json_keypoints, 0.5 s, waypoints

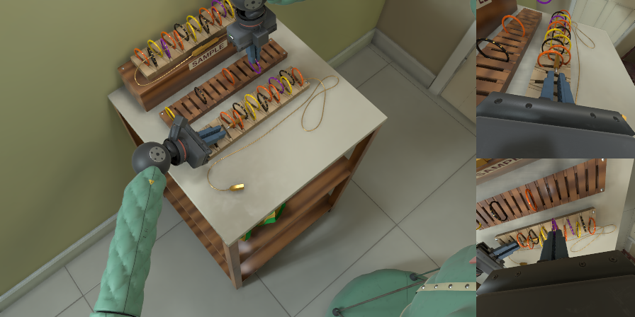R 831 -48 142, -9 0 -100, -11 -99 1, 3. L 776 126 35, -5 -90 -42, -100 5 0, 9. Camera 337 422 1017, 32 -26 -91, -67 -74 -2
{"right": {"points": [841.0, -48.1, 261.3, 831.8, -36.7, 141.7, 829.2, -59.9, 141.9]}, "left": {"points": [781.0, 234.7, 86.4, 761.1, 127.0, 35.4, 790.0, 125.5, 35.4]}}

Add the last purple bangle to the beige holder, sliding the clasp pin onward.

{"right": {"points": [762.1, 98.9, 245.7, 782.2, 104.7, 127.1, 778.0, 84.8, 127.1]}, "left": {"points": [781.5, 246.2, 87.7, 761.2, 138.5, 36.6, 790.6, 137.0, 36.6]}}
